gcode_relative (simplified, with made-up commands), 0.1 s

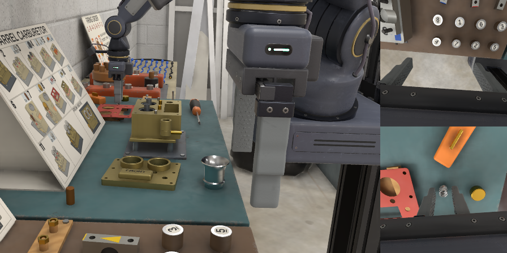R 513 -392 805, 0 0 -100, 0 -100 0, 28. L 260 587 989, 0 0 -100, 0 -100 0, 110. Base. Camera 331 936 1128, -4 -95 -30, -100 3 5

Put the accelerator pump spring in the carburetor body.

T1 G91 G1 X0.0 Y0.0 Z0.0 A0.0 B0.0 C0.0 S24.5
